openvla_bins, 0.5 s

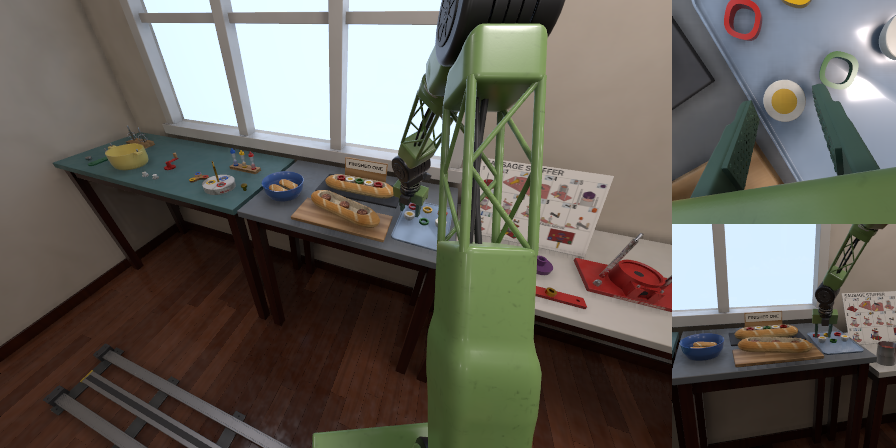R 283 -47 996, 22 57 79, 78 39 -49, 51. Base. Camera 620, 0 -79 -62

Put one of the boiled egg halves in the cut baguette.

131 133 136 128 128 128 125 128 128 128
